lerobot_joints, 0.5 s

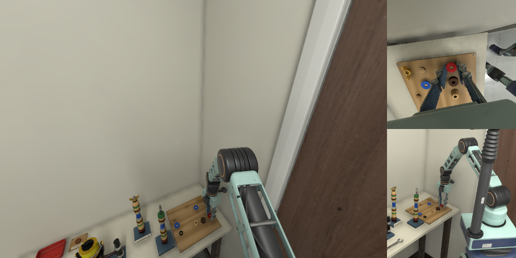R joints -20 57 -2 88 3 36 58, 552 176 25, 0 0 -100, -66 -75 0, 29. Torso joints 393. Base. Camera 10 156 799, 90 21 -38, 22 -97 0
{"j1.pos": -19.8, "j2.pos": 56.5, "j3.pos": -1.8, "j4.pos": 88.0, "j5.pos": 2.8, "j6.pos": 35.5, "j7.pos": 57.7, "grip.pos": 21, "t1.pos": 393.1, "forward.pos": 0.0, "left.pos": 0.0, "turn_left.pos": 0.0}

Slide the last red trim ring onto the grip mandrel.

{"j1.pos": -20.2, "j2.pos": 51.6, "j3.pos": -2.1, "j4.pos": 89.5, "j5.pos": 2.8, "j6.pos": 38.9, "j7.pos": 57.8, "grip.pos": 14, "t1.pos": 393.2, "forward.pos": -0.1, "left.pos": -0.1, "turn_left.pos": 0.0}
